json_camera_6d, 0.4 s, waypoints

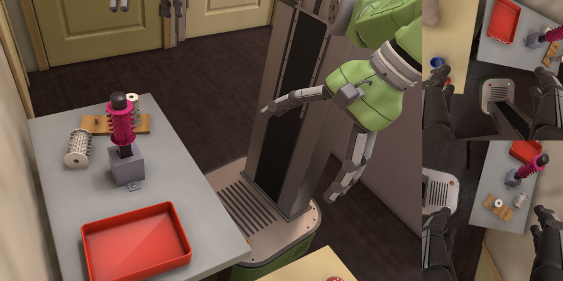R -137 -286 782, -4 96 26, -66 17 -73, 126, tips 18 -74 147, 18 74 147, -18 74 147, -18 -74 147. L 135 12 521, -50 61 61, -54 -78 32, 126, tips 18 74 147, 18 -74 147, -18 -74 147, -18 74 147. Base. Camera 591, 7 -74 -67
{"right": {"position": [-0.137, -0.286, 0.782], "rotation": [0.751, 0.204, -0.628, -0.659, 0.170, -0.733], "gripper": 0.126, "thumb": [0.018, -0.074, 0.147], "index": [0.018, 0.074, 0.147], "middle": [-0.018, 0.074, 0.147], "ring": [-0.018, -0.074, 0.147]}, "left": {"position": [0.135, 0.012, 0.521], "rotation": [-0.675, 0.168, -0.719, -0.540, -0.776, 0.325], "gripper": 0.126, "thumb": [0.018, 0.074, 0.147], "index": [0.018, -0.074, 0.147], "middle": [-0.018, -0.074, 0.147], "ring": [-0.018, 0.074, 0.147]}, "base": [0.000, 0.000, 0.000]}

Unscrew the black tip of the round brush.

{"right": {"position": [-0.137, -0.289, 0.785], "rotation": [0.751, 0.201, -0.628, -0.659, 0.166, -0.734], "gripper": 0.126, "thumb": [0.018, -0.074, 0.147], "index": [0.018, 0.074, 0.147], "middle": [-0.018, 0.074, 0.147], "ring": [-0.018, -0.074, 0.147]}, "left": {"position": [0.136, 0.008, 0.523], "rotation": [-0.674, 0.164, -0.721, -0.540, -0.775, 0.328], "gripper": 0.126, "thumb": [0.018, 0.074, 0.147], "index": [0.018, -0.074, 0.147], "middle": [-0.018, -0.074, 0.147], "ring": [-0.018, 0.074, 0.147]}, "base": [0.015, 0.013, -0.011]}
